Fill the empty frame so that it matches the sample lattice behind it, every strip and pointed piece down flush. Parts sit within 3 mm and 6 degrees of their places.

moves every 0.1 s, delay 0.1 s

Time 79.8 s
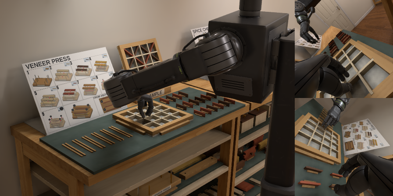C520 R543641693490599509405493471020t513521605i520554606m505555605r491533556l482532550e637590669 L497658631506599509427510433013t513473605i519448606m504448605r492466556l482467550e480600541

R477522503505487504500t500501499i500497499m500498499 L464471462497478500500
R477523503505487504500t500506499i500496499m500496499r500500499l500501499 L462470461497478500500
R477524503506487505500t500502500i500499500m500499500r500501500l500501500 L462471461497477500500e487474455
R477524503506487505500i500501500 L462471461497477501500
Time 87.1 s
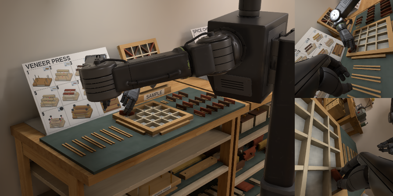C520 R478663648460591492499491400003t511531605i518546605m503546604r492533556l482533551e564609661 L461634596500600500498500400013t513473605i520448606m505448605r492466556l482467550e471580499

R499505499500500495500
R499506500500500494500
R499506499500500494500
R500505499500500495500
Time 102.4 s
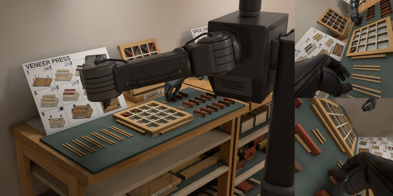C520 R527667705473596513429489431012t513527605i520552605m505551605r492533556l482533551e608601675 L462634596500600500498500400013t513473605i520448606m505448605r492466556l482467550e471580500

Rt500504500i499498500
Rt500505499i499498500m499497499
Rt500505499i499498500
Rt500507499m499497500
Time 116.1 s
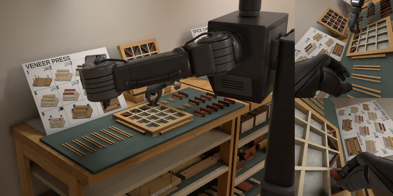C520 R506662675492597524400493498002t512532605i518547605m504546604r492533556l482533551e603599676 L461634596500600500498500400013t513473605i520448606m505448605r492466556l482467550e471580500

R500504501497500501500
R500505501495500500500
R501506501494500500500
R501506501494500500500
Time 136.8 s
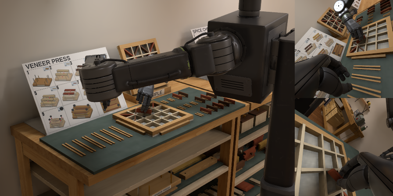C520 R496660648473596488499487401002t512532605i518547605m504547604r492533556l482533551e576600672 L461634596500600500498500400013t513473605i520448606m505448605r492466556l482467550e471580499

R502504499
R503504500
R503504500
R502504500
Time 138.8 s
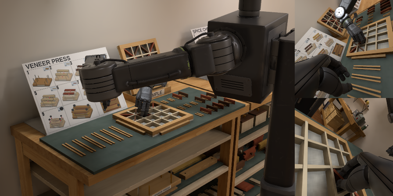C520 R496666648482598487498487401004t512531605i518547605m504547604r492533556l482533551e571602669 L461634596500600500498500400013t513473605i520448606m505448605r492466556l482467550e471580499

R501495500t500498500i500503500m500503500
R501490500t500497500i500503500m500503500
R502485500t500496500
R506481501500502500500t501498500i501502500m501501501
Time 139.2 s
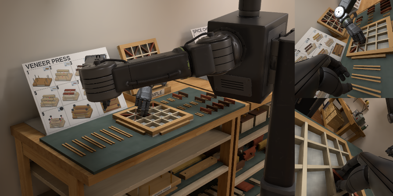C520 R496665648482598487498487401008t512529605i518550605m504550604r492533556l482533551e571601670 L461634596500600500498500400013t513473605i520448606m505448605r492466556l482467550e471580500

R516478503500505500500
R528478506500509500500i501501500e536486518
R541484511500513499500e549484520
R552491514500516499500i501500500
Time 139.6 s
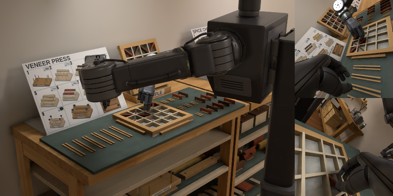C520 R500658650481598489493488401012t513527605i519552605m505551605r492533556l482533551e578598674 L461634596500600500498500400013t513473605i520448606m505448605r492466556l482467550e471580499

R558497515500517499500
R560499515500517500500
R560500515500517500500
R560500515500518499500
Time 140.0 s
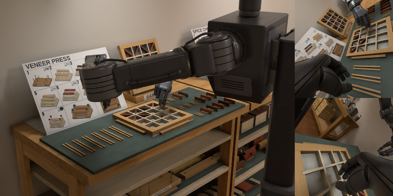C520 R518656655480598494473488404012t513527605i520552605m505551605r492533556l482533551e601592679 L462634596500600500498500400013t513473605i520448606m505448605r492466556l482467550e471580499

R560501515500518499500
R560502515500517499500
R560505515500517500500
R558508515500517500500
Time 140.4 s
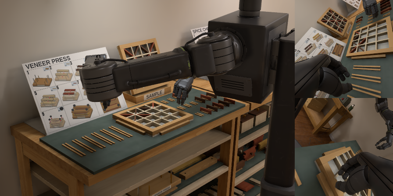C520 R539656661479598498453489412012t513527605i520552605m505551605r492533556l482533551e622582678 L462634596500600500498500400013t513473605i520448606m505448605r492466556l482467550e471580500

R553510514500518499500
R546510512500517499500
R535508509500515499500
R524507506501511499500
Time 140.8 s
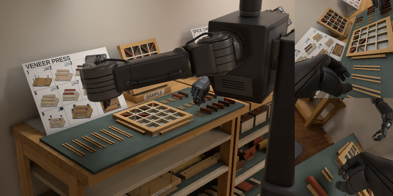C520 R557659666480598503436489424012t513527605i520552605m505551605r492533556l482533551e634571674 L462634596500600500498500400013t513473605i520448606m505448605r492466556l482467550e471580500

R513504503501507500500
hold
R503500499500501500500
hold
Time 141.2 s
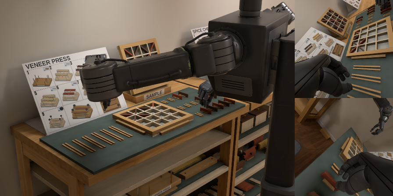C520 R563661668480598505429489431012t513527605i520552605m505551605r492533556l482533551e637567673 L462634596500600500498500400013t513473605i520448606m505448605r492466556l482467550e471580500

hold
hold
R500507498
R500514498
R500516498
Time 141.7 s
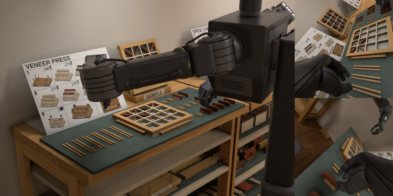C520 R564661668480598505428489431012t513527605i520552605m505551605r492533556l482533551e637567673 L462634596500600500498500400013t513473605i520448606m505448605r492466556l482467550e471580500

R500514498
hold
hold
hold
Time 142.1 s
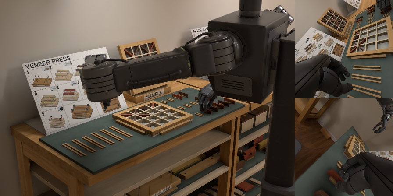C520 R564667668480598505428489431012t513527605i520552605m505551605r492533556l482533551e635571674 L462634596500600500498500400013t513473605i520448606m505448605r492466556l482467550e471580500

hold
Rt500504500i499498500m499496499
hold
Rt500505500i499498500
Rt501505499i499498500m499496499
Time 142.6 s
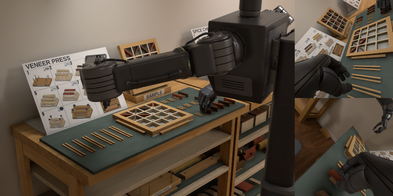C520 R564667668480598505428489431008t513529605i519550605m504549605r492533556l482533551e635571674 L462634596500600500498500400013t513473605i520448606m505448605r492466556l482467550e471580500

Rt501506499i499497500
Rt501508498i499497499m500496498
Rt500508498i499496499m500496498
Rt500509498i499496499
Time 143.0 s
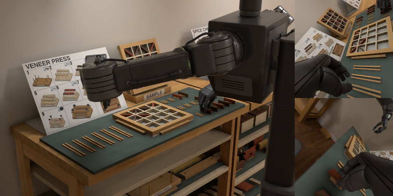C520 R564667668480598505428489431003t513531605i518548605m503547604r492533556l482533551e635571674 L462634596500600500498500400013t513473605i520448606m505448605r492466556l482467550e471580500

Ri499496499m500496498
Rt499509497i499496498m501496498
Rt499507498
R500500499
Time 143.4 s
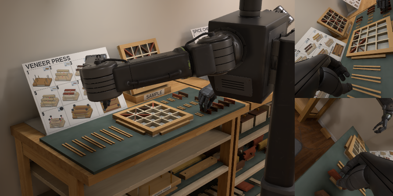C520 R564667668480598505428489431002t512532605i517547605m503547604r492533556l482533551e635571674 L462634596500600500498500400013t513473605i520448606m505448605r492466556l482467550e471580500

hold
hold
R500495499
R500489499
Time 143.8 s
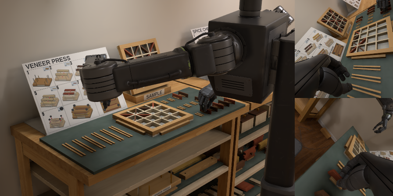C520 R564667668480598505428489431002t512531605i517546604m504546604r492533556l482533551e635571674 L462634596500600500498500400013t513473605i520448606m505448605r492466556l482467550e471580500

R496483498500502500500
R492479497501505500500
R482477495502510500500
R472478493502515499500
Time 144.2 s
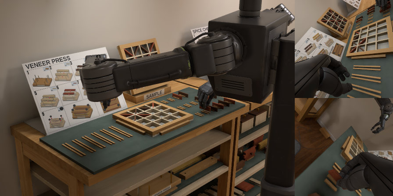C520 R562662667481598506427490433002t512531605i517546604m504546604r492533556l482533551e637568673 L462634596500600500498500400013t513473605i520448606m505448605r492466556l482467550e471580500

R462482491502516500500
R456487489502516501500
R452491488502516501500
R449495488502517501500
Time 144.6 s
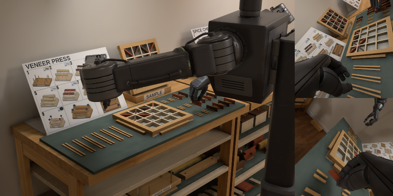C520 R551657665484598512416492446002t512531605i517546604m504546604r492533556l482533551e635569674 L462634596500600500498500400013t513473605i520448606m505448605r492466556l482467550e471580500

R446497489503518501500
R443498489503519502500e465546505
R441499489504520502500
R440500489504520501500
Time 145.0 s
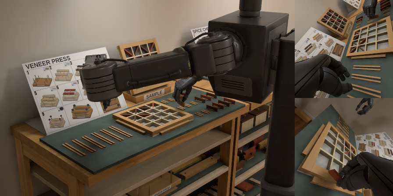C520 R533656661486598517407493463002t512531605i517546604m504546604r492533556l482533551e626583677 L462634596500600500498500400013t513473605i520448606m505448605r492466556l482467550e471580500

R444502489504520501500
R450505489503520500500
R460507490503518500500
R471507492503515500500
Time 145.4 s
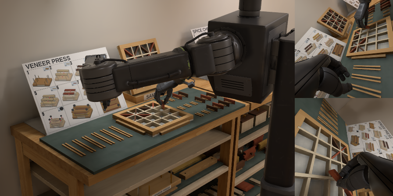C520 R513657658490597523401493485002t512531605i517546604m504546604r492533556l482533551e611600675 L461634596500600500498500400013t513473605i520448606m505448605r492466556l482467550e471580500

R482506495502511500500
hold
hold
hold
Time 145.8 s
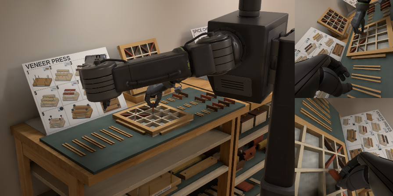C520 R505659656494596526400494500002t512531605i517546604m504546604r492533556l482533551e602609671 L461634596500600500498500400013t513473605i520448606m505448605r492466556l482467550e471580500

hold
hold
R501502499504501499500
R501504498507502499500
R501506498
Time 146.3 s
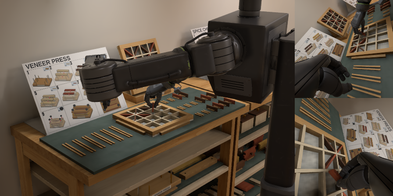C520 R505659657494596527400494500002t512531605i517546604m504546604r492533556l482533551e601609671 L461634596500600500498500400013t513473605i520448606m505448605r492466556l482467550e471580500

R501505498
R501505498
R501504498
R501504498
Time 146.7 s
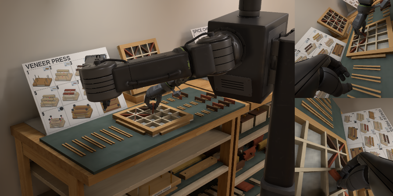C520 R505661656495595532400494502002t512531605i517546604m504546604r492533556l482533551e600611670 L461634596500600500498500400013t513473605i520448606m505448605r492466556l482467550e471580500

R501503499
R500504500499500500500
R500504500497500500500
R500506501495500500500
